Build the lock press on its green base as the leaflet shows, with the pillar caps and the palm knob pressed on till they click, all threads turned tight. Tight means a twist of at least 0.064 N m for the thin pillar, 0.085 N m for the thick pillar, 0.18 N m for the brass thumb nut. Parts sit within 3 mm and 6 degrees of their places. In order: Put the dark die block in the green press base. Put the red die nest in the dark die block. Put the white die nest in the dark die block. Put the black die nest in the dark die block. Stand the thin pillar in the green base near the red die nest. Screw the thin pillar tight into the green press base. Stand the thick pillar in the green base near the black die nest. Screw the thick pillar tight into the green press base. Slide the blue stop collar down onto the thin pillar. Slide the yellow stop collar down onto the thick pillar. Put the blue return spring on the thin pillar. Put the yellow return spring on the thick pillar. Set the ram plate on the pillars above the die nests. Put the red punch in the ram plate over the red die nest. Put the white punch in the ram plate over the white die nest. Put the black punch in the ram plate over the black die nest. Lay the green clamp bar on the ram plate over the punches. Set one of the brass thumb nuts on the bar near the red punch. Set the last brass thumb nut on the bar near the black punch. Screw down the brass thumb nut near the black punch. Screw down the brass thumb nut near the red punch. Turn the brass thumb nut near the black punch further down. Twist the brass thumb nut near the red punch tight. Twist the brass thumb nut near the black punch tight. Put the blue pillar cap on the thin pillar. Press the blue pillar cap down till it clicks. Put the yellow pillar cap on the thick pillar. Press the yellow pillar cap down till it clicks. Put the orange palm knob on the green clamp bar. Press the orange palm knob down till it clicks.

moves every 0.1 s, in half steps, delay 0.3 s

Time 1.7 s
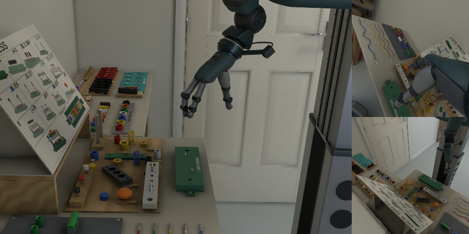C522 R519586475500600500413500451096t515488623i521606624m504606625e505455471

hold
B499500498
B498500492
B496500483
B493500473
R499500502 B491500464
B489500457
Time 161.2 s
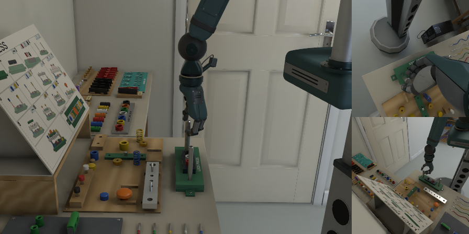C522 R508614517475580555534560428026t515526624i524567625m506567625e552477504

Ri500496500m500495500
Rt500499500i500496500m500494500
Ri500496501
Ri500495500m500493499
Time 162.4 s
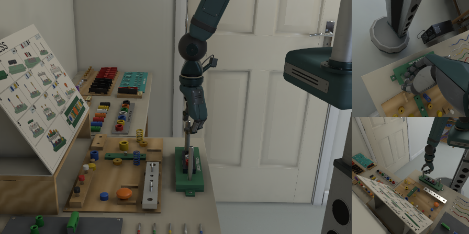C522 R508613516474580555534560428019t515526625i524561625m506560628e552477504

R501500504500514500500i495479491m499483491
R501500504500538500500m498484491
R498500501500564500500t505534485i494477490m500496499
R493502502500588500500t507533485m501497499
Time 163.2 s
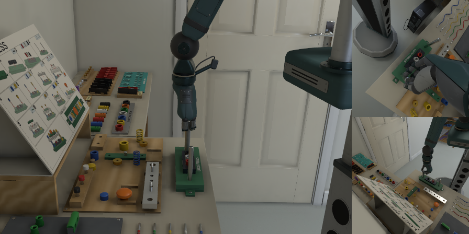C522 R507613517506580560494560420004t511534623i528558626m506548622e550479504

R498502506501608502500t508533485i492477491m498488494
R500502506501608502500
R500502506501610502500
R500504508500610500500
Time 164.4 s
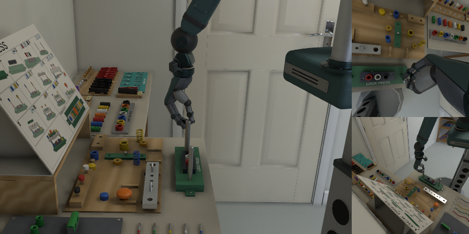C522 R507613519544580460441560554000t506536622i525557626m506546622e551480515

Rt509509498i498489496m499499500
Rt508508498i497491497m499501500
Rt508501500i498498499m500508502
Rt509494501i499507499m501517502
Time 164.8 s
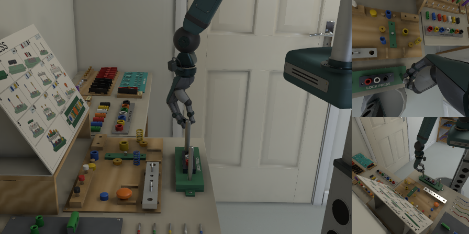C522 R508613520541580457444560557001t507535623i525557627m507546623e552480516

Rt509491501i500512499m501519502
Rt510491502i500510499m500518502
Rt506494500i499507498m500518503
Rt501498500i499501499m500515502
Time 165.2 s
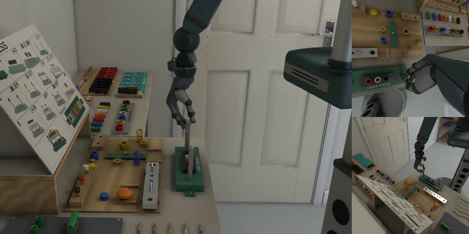C522 R508613519541580457444560557011t509532624i525561626m506554623e552480516

Rt499500500i499499500m500502501
Rm500496500
Rt499501500
R498490501i500499500
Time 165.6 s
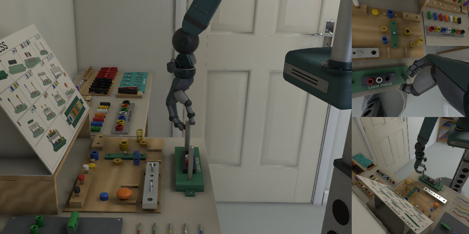C522 R507613518542580457444560557031t517525624i524569625m506573625e551480515

R492472498501500502500
R471466493503500511500m500499500
R440474491504500522500
R430492490505500524500
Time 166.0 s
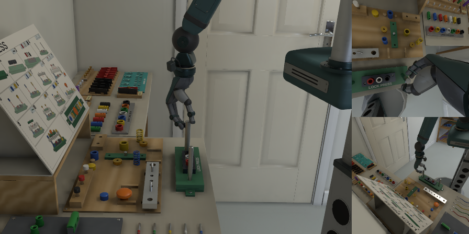C522 R507612518542580457444560557027t516526624i524568625m506568625e552480515

R440506491504500522500
R462510493502500513500
R484506497500500506500
hold
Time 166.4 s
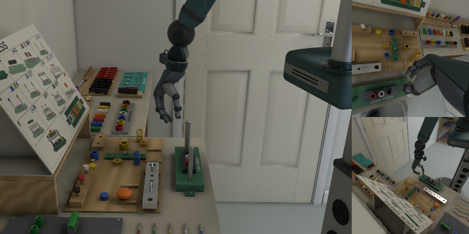C522 R495608517530586460436550559026t516526624i524567625m506567625e553478513

hold
hold
Rt499499501i500502501
R500500500t499491502i499511502m499491494
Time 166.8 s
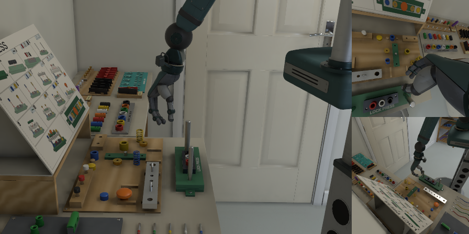C522 R492610516526588460434546559026t516526624i524567625m506567625e551479512

Rt499478502i496525502m499481478
Rt500468499i494532498m499479463
Rt501470497i493526496m499488460
Ri498515496m501495472
Ri498506498m501498490
Ri498502499m501499494
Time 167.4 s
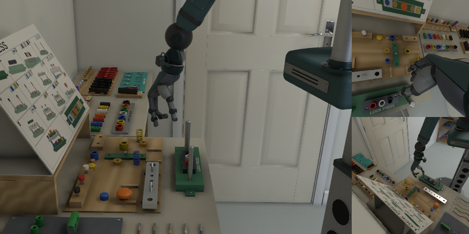C522 R492610516526588460434546559048t514507627i521591628m505549604e551479512

hold
Rt500504501i499496501
R492494498501500504500t500516502i500482502
R480488496502500509500t500516501
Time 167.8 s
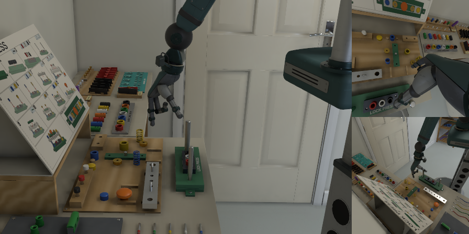C522 R492610516526588460434546559071t515488623i517605624m506544577e551479512

R464486496502500513500t500512500i500487500
R446488492503500520500t500509499i500490499
R434492491503502524500t499512500i499489500
R432494490503502526500t500514500i500487500
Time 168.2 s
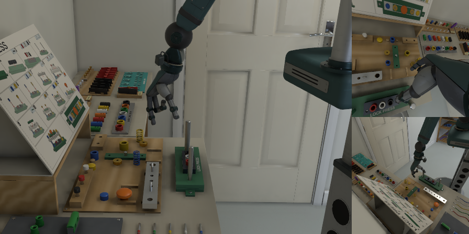C522 R490608516523589461433544559052t516500625i516591626m506544574e551479512

R432496490502502528500t500512500i500489500
R433498488502502528500t500509500i500495500
R431502488500502527500t500498500
R430508490500502527500t501508498i501489498m500500499
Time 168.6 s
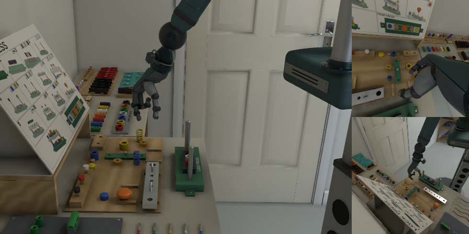C522 R478607514511592462428534560036t515511624i515580625m506544574e550481510

R434516491501502525500t500500499i500499500m500500501
R436524492501502525500t501515497i502487497m500500499
R442536491500502523500t499499501i499501501m500500501
R450548494500502521500t501511498i501489497m500500498
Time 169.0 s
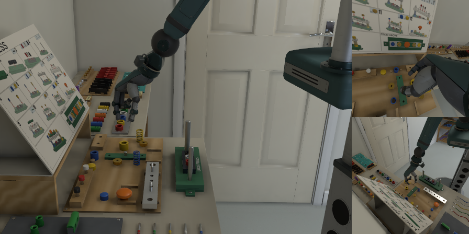C522 R463607512493593463423519562024t515519625i515573625m506544574e546487508

R462560495499502516500t499495502i498507502m500500501
R473566498499502512500i499507501
R485558500500500508500
R496544501t500497500
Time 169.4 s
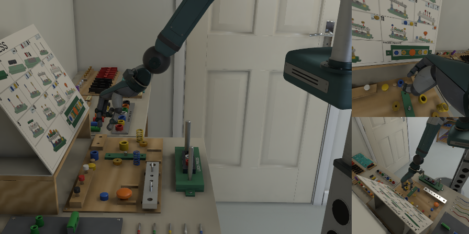C522 R448614510476590463422505562012t516527623i516564624m506544574e540499508

R502526501i500501500
R501510502
hold
hold
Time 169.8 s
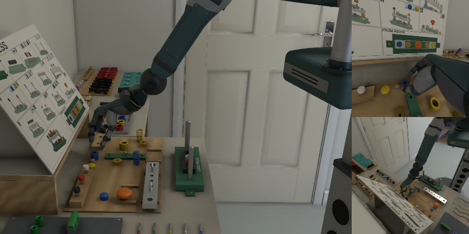C522 R443625509470588463422500563018t515524625i515570625m506544574e537511507

hold
R500500500
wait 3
R492512500
R486524498
